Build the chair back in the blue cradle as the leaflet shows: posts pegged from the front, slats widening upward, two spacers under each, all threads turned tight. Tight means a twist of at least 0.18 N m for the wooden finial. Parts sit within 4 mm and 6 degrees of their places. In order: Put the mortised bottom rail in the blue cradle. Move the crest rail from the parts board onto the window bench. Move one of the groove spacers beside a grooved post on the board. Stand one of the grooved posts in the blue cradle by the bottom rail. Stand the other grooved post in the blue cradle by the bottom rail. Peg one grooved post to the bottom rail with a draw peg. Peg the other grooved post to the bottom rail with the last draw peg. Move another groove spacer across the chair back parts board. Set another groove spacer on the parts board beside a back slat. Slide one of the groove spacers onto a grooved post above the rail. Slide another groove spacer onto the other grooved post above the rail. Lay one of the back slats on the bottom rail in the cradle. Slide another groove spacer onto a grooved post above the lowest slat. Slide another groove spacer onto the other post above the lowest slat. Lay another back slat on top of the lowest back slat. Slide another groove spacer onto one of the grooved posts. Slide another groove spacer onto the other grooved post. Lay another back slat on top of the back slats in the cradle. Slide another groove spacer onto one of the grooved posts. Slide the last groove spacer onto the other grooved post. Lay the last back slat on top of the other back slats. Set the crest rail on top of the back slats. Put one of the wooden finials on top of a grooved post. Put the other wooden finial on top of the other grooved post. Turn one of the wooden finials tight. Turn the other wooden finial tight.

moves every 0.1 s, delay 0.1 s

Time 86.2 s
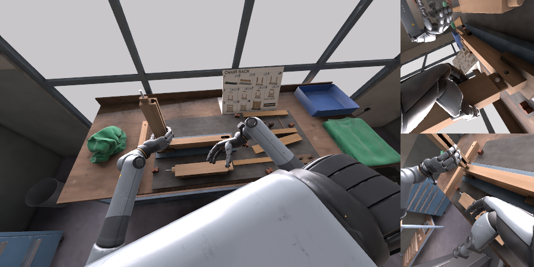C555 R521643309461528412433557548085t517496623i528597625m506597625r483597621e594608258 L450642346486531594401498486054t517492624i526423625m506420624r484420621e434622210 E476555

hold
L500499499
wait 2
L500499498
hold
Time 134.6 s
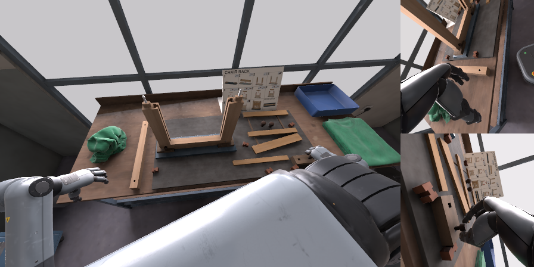C555 R655666329541581542447484583007t517530623i525563625m506544575r487540566e587609234 L391642279478597494441482421080t517501623i528406625m506405625r483405621e422614190 E476555

Rt500504500i500496500
Rt500504500i500496500
Ri500497499
Rt501506498i500494498m500500497r500500497
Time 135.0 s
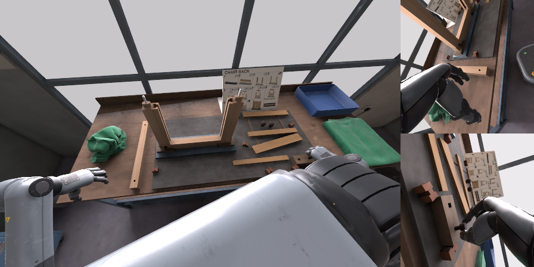C555 R655666329541581542447484583003t516532624i525560625m506544575r487540566e587609234 L391642279478597494441482421080t517501623i528406625m506405625r483405621e422614190 E476555

hold
Rt501508498i499492498m500500497r500500497
Rm500500497r500500497
Rt501508498m500500497r500500497
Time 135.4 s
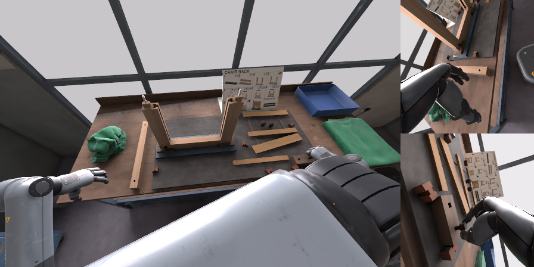C555 R655666329541581542447484583001t516533623i525558625m506544572r487540563e586609234 L391642279478597494441482421080t517501623i528406625m506405625r483405621e421614190 E476555

Rt503509497i500493497m500500497r500500497
Rt503510497i499492497m500500497r500500497
Rt503511496i499491496m500500497
Rt503512496i499490496m500500497r500501497
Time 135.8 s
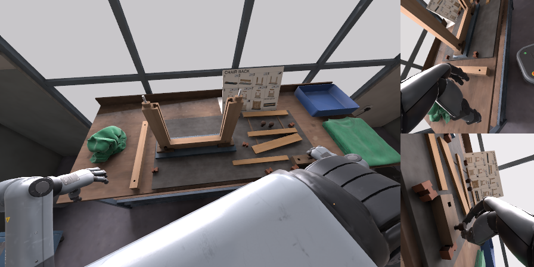C555 R656666329541581542447484583000t516535623i524556624m506544568r487541560e586609234 L391642279478597494441482421080t517501623i528406625m506405625r483405621e421614190 E476555

Rr500501498
Rt502504499i500497499m500500501r500501500
Rt500498501i500502501r500499502
Rt500496501i500503501
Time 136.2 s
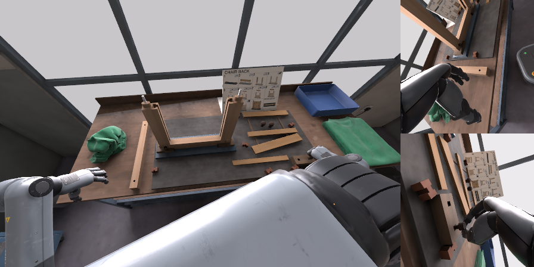C555 R656666329541581542447484583000t515537622i524554623m506544566r487542558e586609234 L391642279478597494441482421080t517501623i528406625m506405625r483405621e421614189 E476555

Rt500496500i500503500
Rt501497500i501503500
Rt501496500i500506500m500500501
Rt502489501i501511501m500500504r500500503
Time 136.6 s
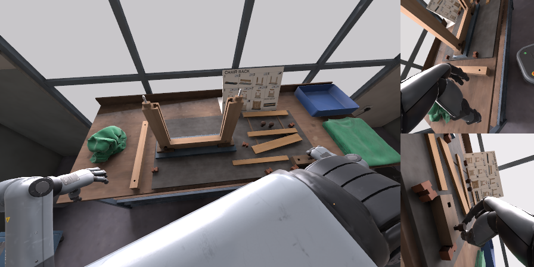C555 R655666329541581542447484583002t515532623i524558624m506544567r487540559e587609234 L391642279478597494441482421080t517501623i528406625m506405625r483405621e422614190 E476555

Rt502488501i501510501m500500505r500500505
Rt502492501i501508501m500500505r500500506
Rt500498500m500500504
Rt500501500
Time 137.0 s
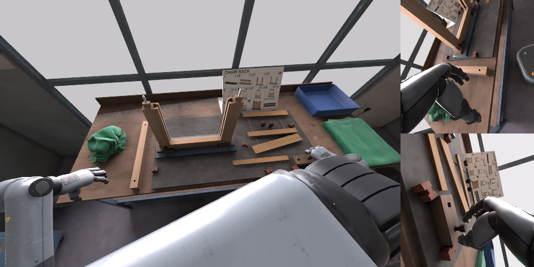C555 R655666329541581542447484583019t517521624i526569625m506544573r487540565e587609234 L391642279478597494441482421080t517501623i528406625m506405625r483405621e422614190 E476555

Rr500500501
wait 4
R500496500
R500492500
R501487500
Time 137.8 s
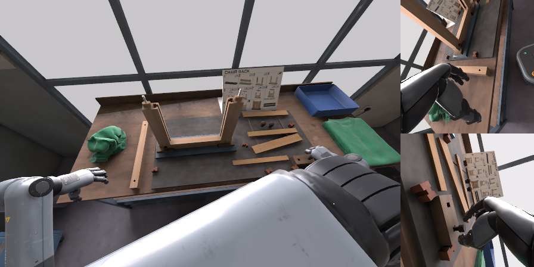C555 R655665329541581542447484583018t517522624i526570625m506544574r487540566e586609234 L391642279478597494441482421080t517501623i528406625m506405625r483405621e422615190 E476555

R501483500
R501483500
R501487500
R500492500
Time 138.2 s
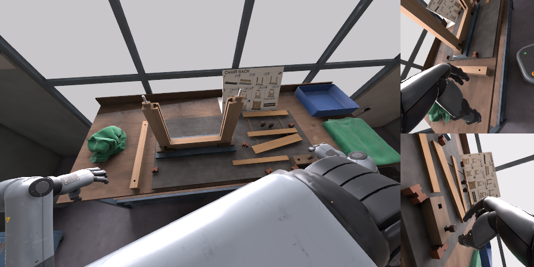C555 R656659329541581541447484583018t517522624i526570625m506544574r487540566e587608232 L391642279478597494441482421080t517501623i528406625m506405625r483405621e422614190 E476555

hold
hold
R500504499501500500500
R499508499
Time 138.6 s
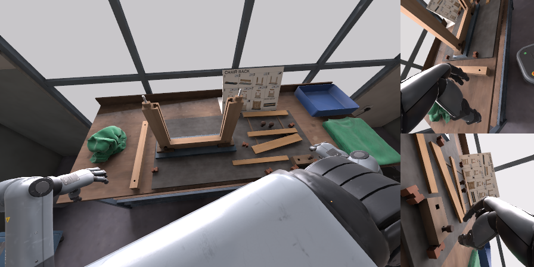C555 R656657329541581542447484583018t517522624i526570625m506544574r487540566e587607231 L391642279478597494441482421080t517501623i528406625m506405625r483405621e422614190 E476555

R499512499
R499514499500500501500
R499514499
R499513499
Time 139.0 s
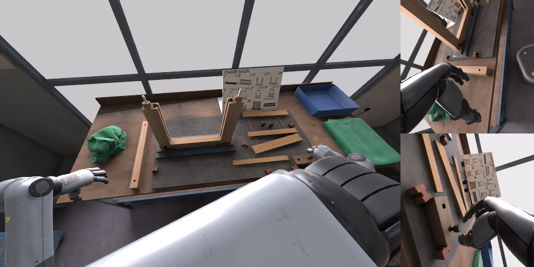C555 R655663328540581542447483583018t517522624i526570625m506544574r487540566e587608232 L391642279478597494441482421080t517501623i528406625m506405625r483405621e422614190 E476555

R499510499
R500506500
R500503500
hold
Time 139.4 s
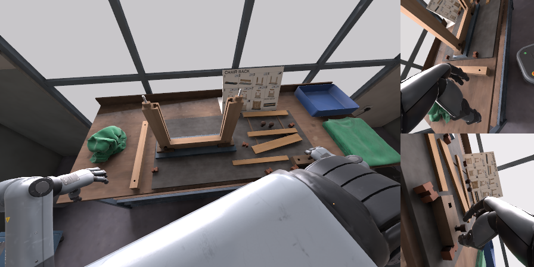C555 R655666328540581542447483583018t517522624i526570625m506544574r487540566e586609234 L391642279478597494441482421080t517501623i528406625m506405625r483405621e422614190 E476555

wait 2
Rt500505500i500495500
hold
Rt500505500i500494500
Rt500504500i500494500
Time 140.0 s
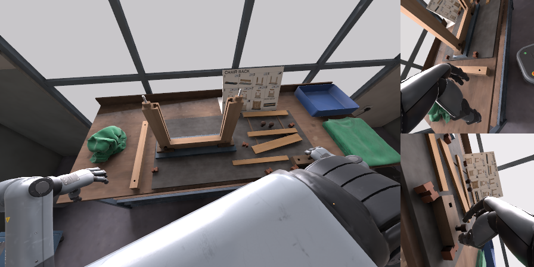C555 R655667328540581542447483583013t517525624i525567625m506544574r487540566e586609234 L391642279478597494441482421080t517501623i528406625m506405625r483405621e422614190 E476555

Rt500504500i500494500
Rt500504500i500494500
Rt500505500i500494500
Rt500501499i500498499
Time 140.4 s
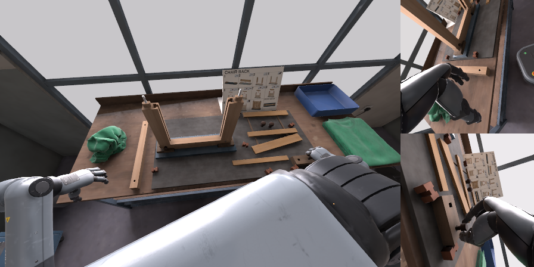C555 R655667328540581542447483583006t517530624i525560625m506544574r487540566e586609234 L391642279478597494441482421080t517501623i528406625m506405625r483405621e422614190 E476555

Rt501507498i500493497m500500499r500500499
Rt502512496i499487495m500500497r500500497
Rt502516495i499485494
Rm500500497r500500497
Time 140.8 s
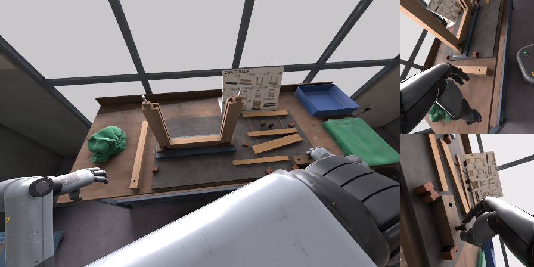C555 R655667328540581542447483583003t516531623i524558625m506544573r487540565e586609234 L391642279478597494441482421080t517501623i528406625m506405625r483405621e422614190 E476555

Ri499485494m500500497r500500497
Rm500500497
Rm500500497r500500497
Rt504510497m500500497r500500497
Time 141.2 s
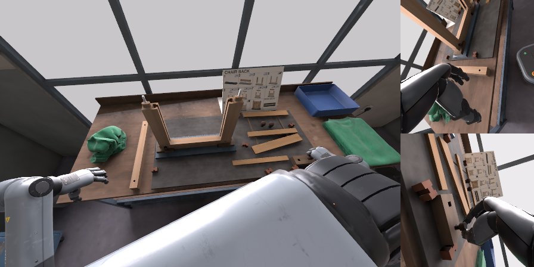C555 R655667328540581542447483583000t515537622i524553623m506544569r487540561e586609234 L391642279478597494441482421080t517501623i528406625m506405625r483405621e421614189 E476555

hold
Rm500500497r500501498
hold
hold
Rm500501498r500501499
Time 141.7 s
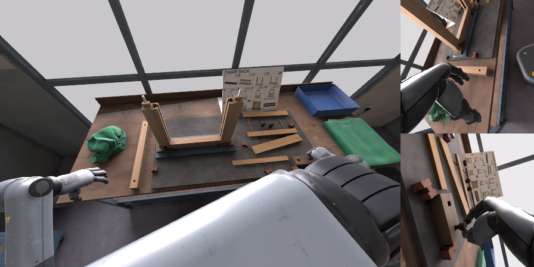C555 R655667328540581542447483583000t516538621i524552623m506544565r487541558e586609234 L391642279478597494441482421080t517501623i528406625m506405625r483405621e421614189 E476555

R497497499
R498492499
R498484498t503509497r500501499
R498476498t502508498i499492497
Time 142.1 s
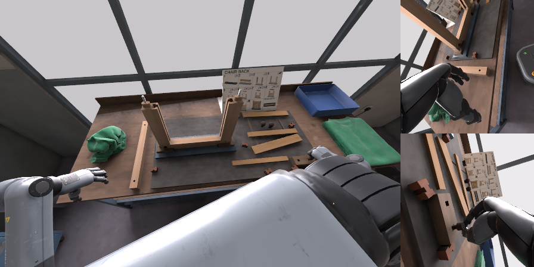C555 R655665328540581542447483583000t516540621i524550622m506545563r487542557e586609234 L391641279478597494441482421080t517501623i528406625m506405625r483405621e421614189 E476555

R499474498
R500479500t500497503i500504503m500499512r500498510
R499486500499498500500t501499502i500502502
R493491501498493499500t501500502i500500502r500498509
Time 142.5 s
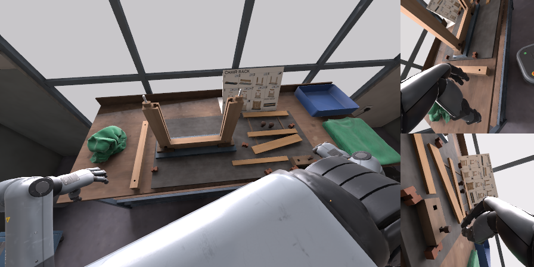C555 R655655328540581542447483583000t516539623i524551624m506543569r487541561e587607230 L391642280478597494441482421080t517501623i528406625m506405625r483405621e422615190 E476555

R484493502498486497500t501504500
R485496500498488498500i500497499
Rt501511497i499490496m500500497r500500498
R499500500500499500500t501507498i500494498r500500497
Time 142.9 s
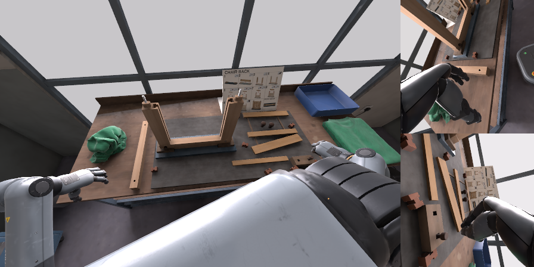C555 R650653328536582545435488575000t517539624i524550625m506544575r487540567e589605228 L391642279478597494441482421080t517501623i528406625m506405625r483405621e422614190 E476555

Rt501504499i500499500m500500497r500500497
Rt501503500i500502501
Rt501505499i500499500m500499500r500501500
Rt501504499i500499499m500500501r500500501
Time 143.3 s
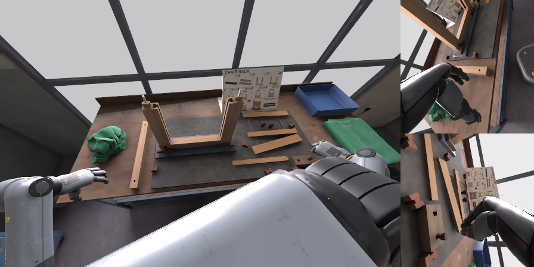C555 R650653328536582545435488575000t516540624i524551625m506544572r487540564e589605228 L391642279478597494441482421080t517501623i528406625m506405625r483405621e421614190 E476555

Rt501503499i500499499
Rt501504499i500497499r500500501
Rt501505498i500495498m500500499r500500499
Rt501503499i500497499r500500499
Rt501493500i501506501m500500501r500500501
Rt501484500i502518501m500500502r500500502
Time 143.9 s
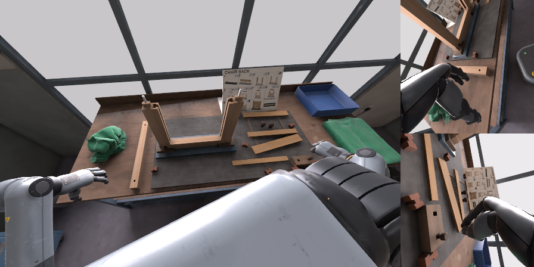C555 R650653328536582545435487575000t516542623i524552625m506544572r487540564e589605228 L391642279478597494441482421080t517501623i528406625m506405625r483405621e422614190 E476555

Rt501481500i502518500m500500503r500500503
Rt500486500
Rr500500501
Rt500498500
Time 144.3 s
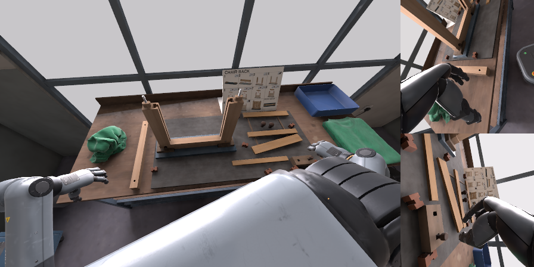C555 R650653329536582545435487575015t517524624i525569625m506544575r487540567e589605229 L391642279478597494441482421080t517501623i528406625m506405625r483405621e422614190 E476555

hold
hold
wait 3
R503502498500497500500
R506504497501494501500
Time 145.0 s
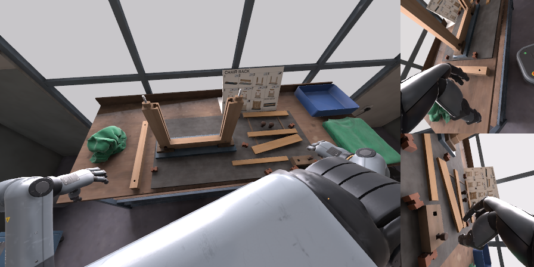C555 R650653328536582545434487574018t517522623i526571625m506544575r487540567e589605229 L391642279478597494441482421080t517501623i528406625m506405625r483405621e422614190 E476555

R509507496501491502500
R509508496501490502500
R508508496501491501500
R506507497501493501500
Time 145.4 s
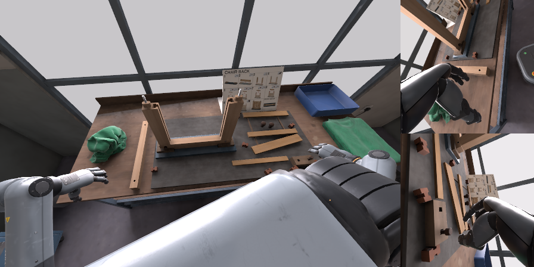C555 R653656327528582551425485565018t517522623i526571625m506544575r487540567e594603233 L391642279478597494441482421080t517501623i528406625m506405625r483405621e421614190 E476555

R503504498
hold
hold
hold
R500503500
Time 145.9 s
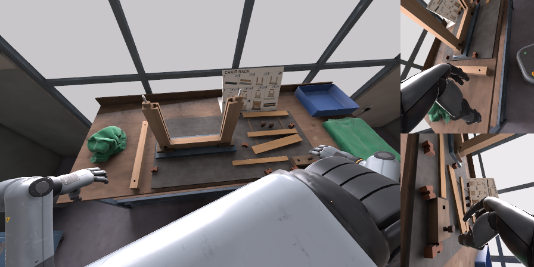C555 R654657326525581553423484561018t517522623i526571625m506544575r487540567e596602236 L391642279478597494441482421080t517501623i528406625m506405625r483405621e422615190 E476555

R500507501
R500511501500499500500
R499513501
R499513501
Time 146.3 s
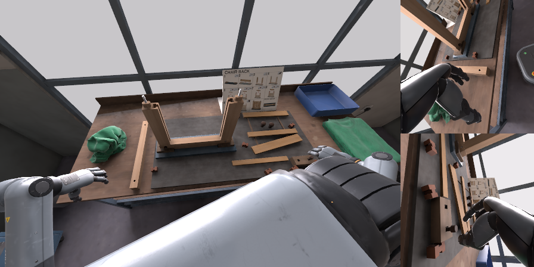C555 R654660327524581553422484561018t517522623i526571625m506544575r487540567e596603237 L391642279478597494441482421080t517501623i528406625m506405625r483405621e422614190 E476555

R500512500
R500508500
R500505500
R500503500
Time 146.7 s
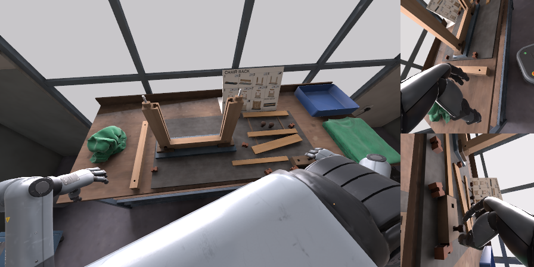C555 R654665327524581553422484561018t517522623i526571625m506544575r487540567e596604239 L391642279478597494441482421080t517501623i528406625m506405625r483405621e422614190 E476555

hold
hold
hold
Rt500505500i499494500
hold
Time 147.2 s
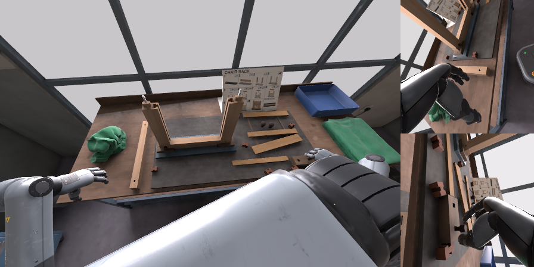C555 R654666327524581553422484561018t517522623i526570625m506544575r487540567e596604240 L391642279478597494441482421080t517501623i528406625m506405625r483405621e422614190 E476555

Rt500505500i499494500
Rt500504500i499494500
Rt500504500i499494500
Ri499494500
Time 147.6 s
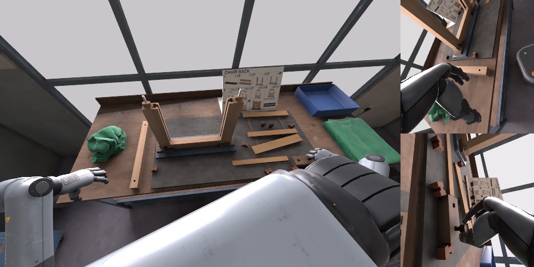C555 R654666327524581553422484561008t517528624i525563625m506544575r487540567e596604240 L391642279478597494441482421080t517501623i528406625m506405625r483405621e422614190 E476555

Rt500504500i499493499
Rt500503499i499495498
Rt501509497i499491496m500500497r500500498
Rt502515495i499486494r500500497
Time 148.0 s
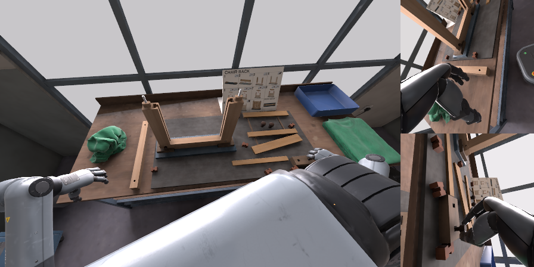C555 R654666327524581553422484561005t516529624i525559625m506544575r487540567e596604240 L391642279478597494441482421080t517501623i528406625m506405625r483405621e422614190 E476555

Rt503516495i499486494m500500497
Ri499485494m500500497r500500497
Rt503515496m500500497r500500497
Rm500500497
Rm500500497r500500497
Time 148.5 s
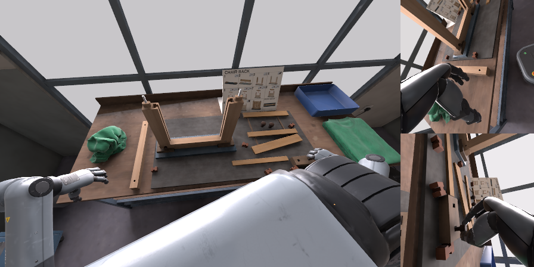C555 R654666327524581553422484561004t516531623i524558625m506544570r487540563e596604240 L391642279478597494441482421080t517501623i528406625m506405625r483405621e422614190 E476555

hold
Rm500500497r500500497
hold
Rm500500497r500501498
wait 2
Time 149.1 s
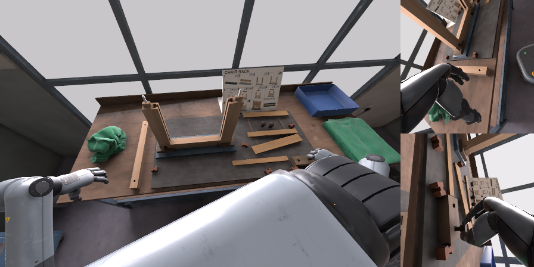C555 R654666327524581553422484561003t516531623i524558625m506544565r487541558e596604240 L391642279478597494441482421080t517501623i528406625m506405625r483405621e422614190 E476555

Rm500501499r500501499
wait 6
R500494499
R500487499
R501479500
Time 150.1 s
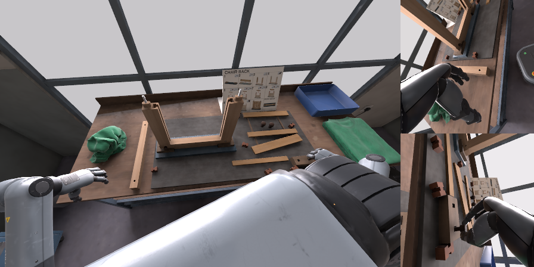C555 R654665327524581553422484561004t516531623i524558625m506545564r487542557e596604239 L391642279478597494441482421080t517501623i528406625m506405625r483405621e421614190 E476555

R501475500t505515495r500501499
R500477500
R498484500500499499500
R491492500499496496500
